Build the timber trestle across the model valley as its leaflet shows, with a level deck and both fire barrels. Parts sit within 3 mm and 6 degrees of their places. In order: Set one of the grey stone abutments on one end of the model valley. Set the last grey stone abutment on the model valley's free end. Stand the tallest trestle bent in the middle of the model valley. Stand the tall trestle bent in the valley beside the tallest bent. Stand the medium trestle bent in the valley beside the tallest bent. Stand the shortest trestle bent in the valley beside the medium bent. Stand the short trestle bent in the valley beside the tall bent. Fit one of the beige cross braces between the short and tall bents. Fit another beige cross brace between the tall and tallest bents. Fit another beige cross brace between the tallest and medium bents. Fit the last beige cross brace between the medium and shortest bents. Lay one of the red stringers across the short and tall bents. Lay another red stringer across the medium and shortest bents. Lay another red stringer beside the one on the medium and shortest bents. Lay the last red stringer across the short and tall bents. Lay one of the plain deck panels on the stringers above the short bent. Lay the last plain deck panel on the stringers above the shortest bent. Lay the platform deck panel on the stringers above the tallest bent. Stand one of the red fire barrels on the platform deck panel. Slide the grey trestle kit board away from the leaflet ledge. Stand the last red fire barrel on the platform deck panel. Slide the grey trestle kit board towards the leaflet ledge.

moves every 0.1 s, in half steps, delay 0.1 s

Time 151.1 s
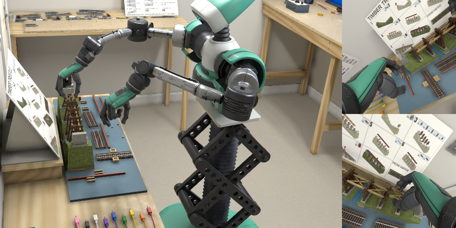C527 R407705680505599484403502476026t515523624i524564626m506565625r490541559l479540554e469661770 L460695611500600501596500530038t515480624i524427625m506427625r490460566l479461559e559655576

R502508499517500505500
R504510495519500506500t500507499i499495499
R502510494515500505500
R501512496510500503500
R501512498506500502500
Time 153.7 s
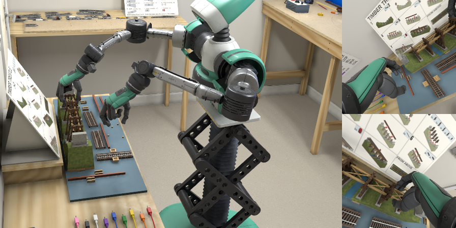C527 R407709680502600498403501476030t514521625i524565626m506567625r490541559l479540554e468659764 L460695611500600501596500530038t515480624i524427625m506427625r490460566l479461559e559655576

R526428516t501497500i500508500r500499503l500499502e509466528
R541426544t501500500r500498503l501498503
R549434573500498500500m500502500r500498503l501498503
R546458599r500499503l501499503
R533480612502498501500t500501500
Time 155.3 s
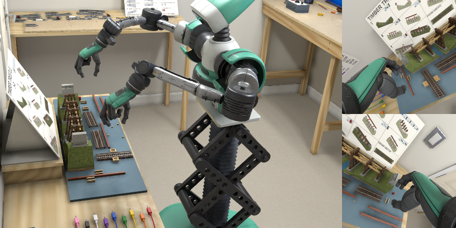C527 R421695715500600499403500474039t515519625i524574626m506574625r490540566l479539560e483656799 L460695611500600501596500530038t515480624i524427625m506427625r490460566l479461559e559655576

Rt500499500i500502500m500499500
Rt500493501i499509501m499492497
Rt500481501i496521501m499478480
Rt500473499i494525499m500472460
Rt500475498i494522497m501480455
Ri495512496m501492470
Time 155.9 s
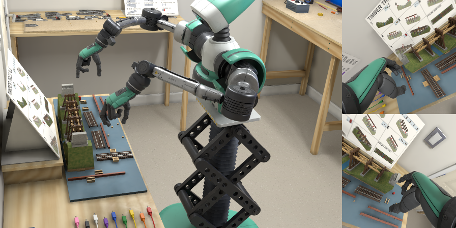C527 R421695715500600499403500474063t515495625i518600626m506545588r490540566l479539560e482656799 L460695611500600501596500530038t515480624i524427625m506427625r490460566l479461559e559655576

Rm501498490
Ri498502499m500500496
Rm500500498
hold
Rt500502501i500497501
R502498509t500512502i500487502
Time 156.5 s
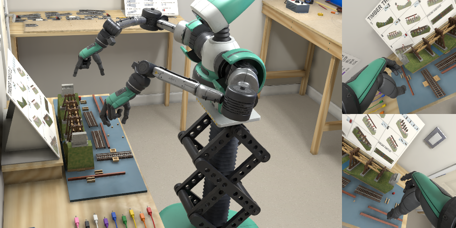C527 R421695715500600499403500474072t515488623i515606623m506544574r490540566l479539560e482656799 L460695611500600501596500530038t515480624i524427625m506427625r490460566l479461559e559655576

R502498521t500516501i500482498
R501508544t500514499i500485495
R503526568499500502500t500509494i500488488
R503552588t500509487i501489485
R503572601t501510484i501489488
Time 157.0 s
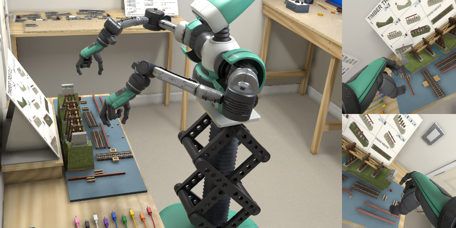C527 R421698725499600499403499474042t515506621i515583616m506544574r490540566l479539560e490659808 L460695611500600501596500530038t515480624i524427625m506427625r490460566l479461559e559655576

R504592597499502502500t501510487i502490494
R505608583t501512493i501491499
R504612557t501511498i501488500
R502604534t501512499i500495500
R502586515499502502500t501508500i501495500
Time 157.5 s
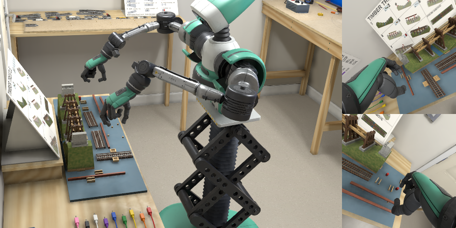C527 R422723745499600499403498475016t517523606i517566608m506543574r490540566l479539560e502665817 L461695611500600501596500530038t515480624i524427625m506427625r490460566l479461559e559655576

R500566506
R501544502t500499500i500499499
R502526501t500497499i501496499m500500498r500500499l500500499
R500512500t500499500i500499500m500500501r500500501l501500500
Rt500499500m500500501r500500501
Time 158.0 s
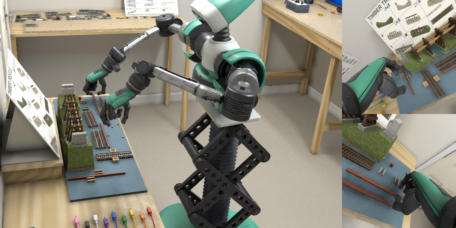C527 R422736746498600498403497476010t517528606i518562607m506543573r490540565l479539559e501667816 L460695611500600501596500530038t515480624i524427625m506427625r490460566l479461559e559655576

Rt500503499i500498499m500500499r500500499l500500499
Rt500502500i499500500m500501500r499500500l499500500
Rt500501500i500499500l499500500
Rt500502500i500498500m500500498r500500498l500500498
Rt500501500i500501500m500500501r501500500l501500500
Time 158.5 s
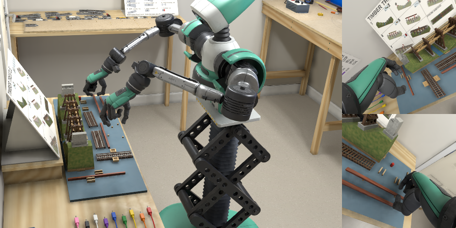C527 R422736746498600499403497476006t517531606i518561607m506544573r490540565l478539558e501667816 L460695611500600501596500530038t515480624i524427625m506427625r490460566l479461559e559655576

hold
Rm500500502r500500502
Rl500500501
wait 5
R502506501
R504512501
R504518501
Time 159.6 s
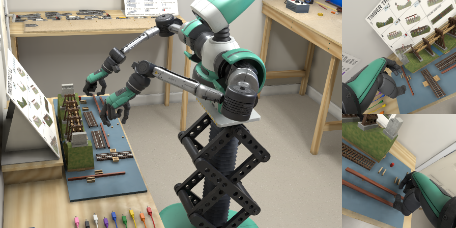C527 R422737746498600499403497476007t517531606i518563607m506544574r490540566l479539560e501667816 L460695611500600501596500530038t515480624i524427625m506427625r490460566l479461559e559655576

R504518501
R502516501
R500514500
R500510500e493494496
R502506501e498494499
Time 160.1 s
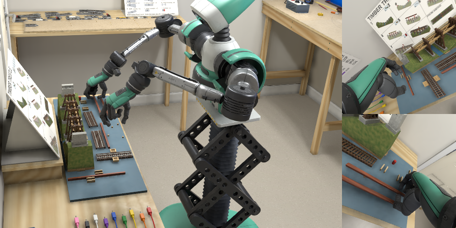C527 R423741747498600499403497476007t517531606i518563607m506544574r490540566l479539560e501668815 L460695611500600501596500530038t515480624i524427625m506427625r490460566l479461559e559655576

R500500500
hold
hold
Rt500502500i500498500
Rt500504500i500495500
hold
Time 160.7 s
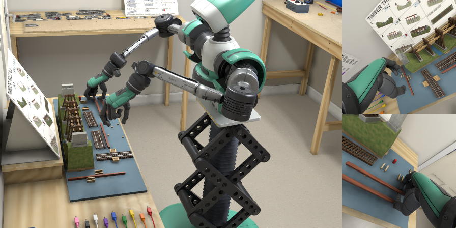C527 R423742747498600499403497476006t517532606i518562608m506544574r490540566l479539560e501667815 L460695611500600501596500530038t515480624i524427625m506427625r490460566l479461559e559655576

Rt500503500i500495500
Rt500502500i500495500
Ri500495500
Rt500502500i500495500
Rt501502498i501496497m500500499r500500499
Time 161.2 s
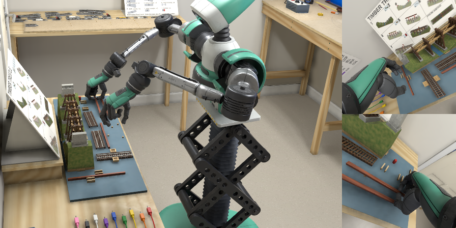C527 R423742747498600499403497476000t517535606i519555608m506544574r490540566l479539560e501667815 L460695611500600501596500530038t515480624i524427625m506427625r490460566l479461559e559655576

Rt502511493i503489492m500500497r500500497l500501498
Rt503519487i504483486l501500497
Rt503521486i505481485m500500497r500500497
Rt503523486i505479485m500500497r500500497l501501497
Rm500500497r500500497l501500498
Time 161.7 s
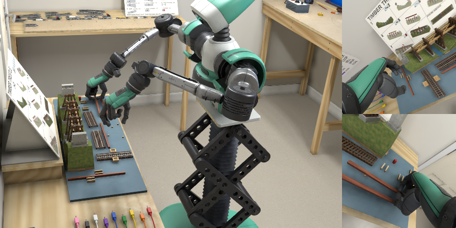C527 R423742747498600499403497476000t518536606i519555608m507544571r490540563l479539557e501667815 L460695611500600501596500530038t515480624i524427625m506427625r490460566l479461559e559655576

Ri505479484m500500497r500500497l500500498
Rt503523484m500500497r500500497l500500498
hold
R500498500i505479483m500500497r500501497l500501498
R500490500
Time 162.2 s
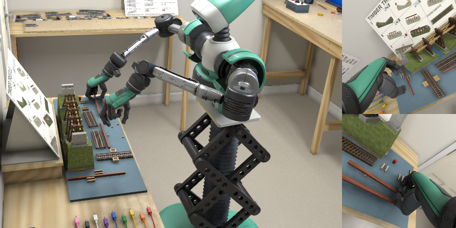C527 R423742747498600499403497476000t518536606i519555609m507544566r490540559l479540553e501667816 L460695611500600501596500530038t515480624i524427625m506427625r490460566l479461559e559655576

R501476498m500500497l500501498
R501462496499500502500
R500446485498500506500t503522484m500501498r499501499
R498430470498498508500
R495424446497498510500
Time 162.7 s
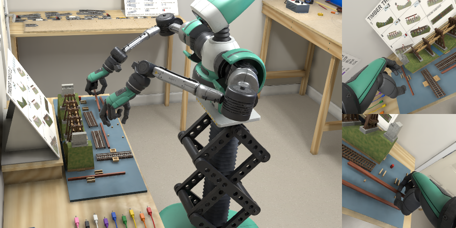C527 R423731744495600498403494476000t518536606i519554609m507545563r490541557l478541551e502666816 L460695611500600501596500530038t515480624i524427625m506427625r490460566l479461559e559655576

R494424421497498512500r500502499l500501499
R492432402499500512500
R493440389498500512500e432488447
R490450385496500513500
R491458383496498513500
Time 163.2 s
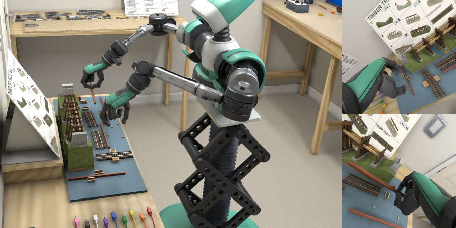C527 R420715720484599495405483475000t518536606i519555609m507545563r490543556l478542551e488664806 L460695611500600501596500530038t515480624i524427625m506427625r490460566l479461559e558655576

R492466381496498513500
R492468379496498513500
R492472379496500513500e442496406
R492474379496500513500e449492399
R492476379496498513500e457494398
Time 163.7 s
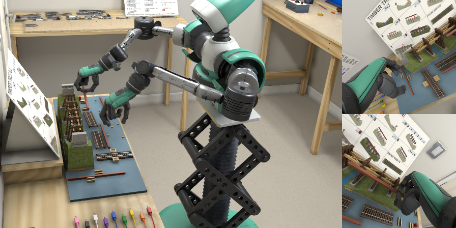C527 R418707689474596492407472475000t518536606i519555609m507545563r490543556l478542551e473663783 L460694611499600501596500530038t515480624i524427625m506427625r490460566l479461559e559654576

R492478379496498513500e465500394
R490478378495498515500e474500392
R491480376495498515500e481500388
R492484385496498513500e490502393
R495490398497500512500e499504406
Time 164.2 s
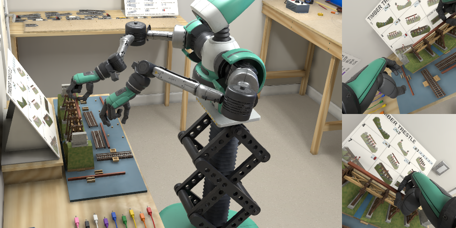C527 R415702658463592489411462474000t518536606i519555609m507545563r490543556l478542551e467663756 L460695611500600501596500530038t515480624i524427625m506427625r490460566l479461559e558655576

R494496423497500510500e503506426
R497508447498500508500e505508449
R498516472
R497514489
R498510499
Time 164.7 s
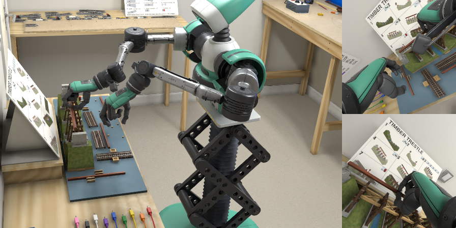C527 R414703645459590488413457475000t518536606i519555609m507545563r490543556l478542551e468664743 L460695611500600501596500530038t515480624i524427625m506427625r490460566l479461559e558655576

hold
hold
hold
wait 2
R500508500496498501500
R500518500492496500500
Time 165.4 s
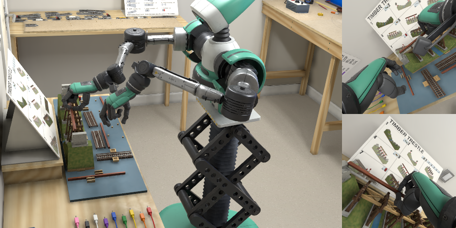C527 R414704645459590486413456475000t518536606i519555609m507545563r490543556l478542551e468665744 L460695611500600501596500530038t515480624i524427625m506427625r490460566l479461559e559655576

R500522500
R501518498
R501514496
R502510499
R502506501
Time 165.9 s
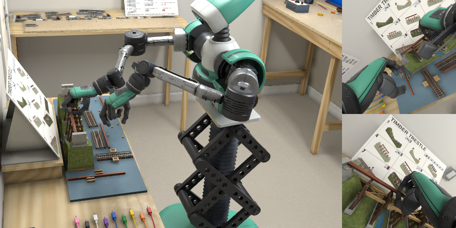C527 R414709645459590483414456475000t518536606i519555609m507545563r490543556l478542551e468668744 L460695611500600501596500530038t515480624i524427625m506427625r490460566l479461559e559655576

hold
hold
R500500500501502498500
R502500501
R504500501
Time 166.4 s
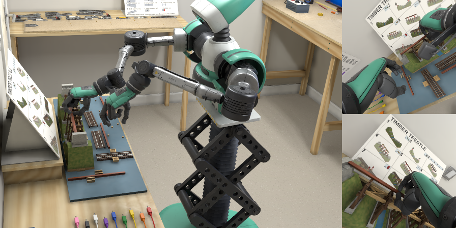C527 R415709645459590484413457476000t518536606i519555609m507545563r490543556l478542551e468668744 L460695611500600501596500530038t515480624i524427625m506427625r490460566l479461559e559655576

R504500501501500498500
R502500501501500496500
R502498501502500492500
R500500500503500488500
R498500499505500485500
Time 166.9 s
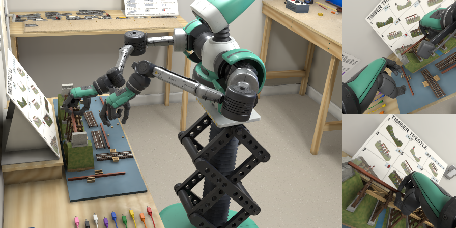C527 R415709645464592485411461475000t518536606i519555609m507545563r490543556l478542551e468668744 L460695611500600501596500530038t515480624i524427625m506427625r490460566l479461559e559655576

R496500499506500479500
R496500499509500471500e503484482
R496500501510500467500
R496502499509500469500t502522485i505478482
R498502499506500481500
